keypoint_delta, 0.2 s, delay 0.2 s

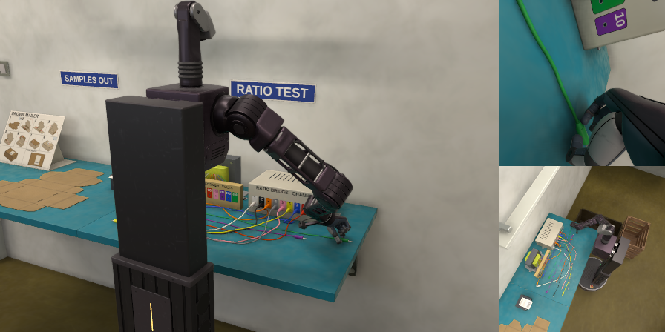R 333 723 1429, 49 84 -22, 41 0 91, 9, tips 15 24 91, 15 55 92, 5 36 62, -8 34 55, -18 33 50. Base. Camera 724, 0 30 95, 100 0 0

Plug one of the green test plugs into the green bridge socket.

R500503499503500507498500494t500505500i501495500m500500500r500500500l500500500 B500500500
